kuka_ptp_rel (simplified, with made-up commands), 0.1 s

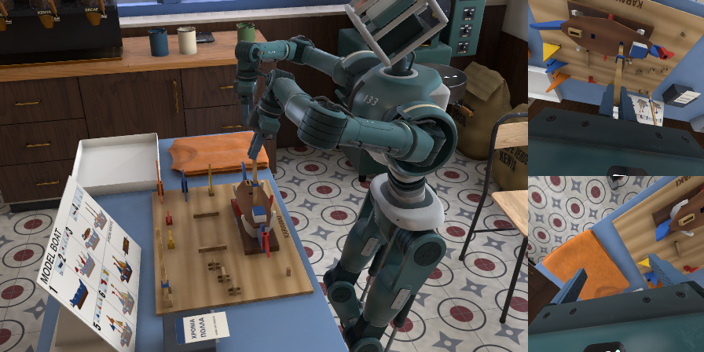R joints 94 67 -79 114 -82 102 -117, 400 -302 1115, 1 1 -100, 26 97 1, 110. L joints 112 22 -95 111 -91 86 -89, 431 31 1144, 36 1 -93, -4 100 0, 9. Torso joints 464. Base. Camera 591 1295 1809, -13 -86 -50, -99 16 -1

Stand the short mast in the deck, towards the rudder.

L: PTP_REL {A1 -0.15, A2 0.03, A3 -0.13, A4 0.31, A5 -0.22, A6 -0.12, A7 0.30}
L: GRIP(0.0)
